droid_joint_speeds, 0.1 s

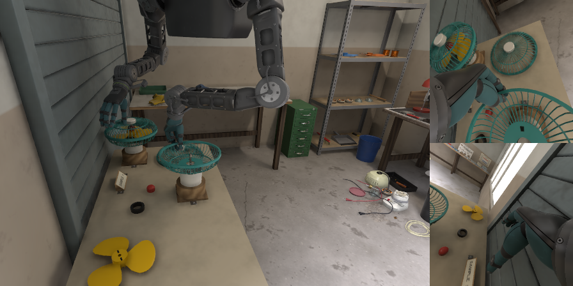R joints -37 29 -12 130 19 -34 -5, 332 -161 272, 23 13 -97, 84 48 26, 96, tips 15 -12 123, 21 106 124, 4 106 125, -13 107 122. L joints 9 24 -76 108 22 -75 -33, 166 1 158, 12 37 -92, 28 88 39, 0, tips 14 -42 124, 23 -51 126, 6 -53 124, -10 -43 56. Torso joints 658. Base. Camera 842 668 608, -74 -53 -42, -59 81 2

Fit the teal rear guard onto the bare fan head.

[0.00, 0.01, 0.00, 0.00, 0.00, 0.00, 0.00, 0.00, 0.000, 0.000, 0.000, 0.000, 0.000, 0.000, 0.000, 0.000, 0.000, 0.000, 0.000, 0.000, -0.01, -0.06, -0.03, -0.12, -0.07, 0.03, 0.01, 1.00, 0.000, 0.000, 0.000, 0.000, 0.000, 0.000, 0.000, 0.000, 0.000, 0.000, 0.000, 0.000, 0.000, 0.000, 0.000, 0.00]
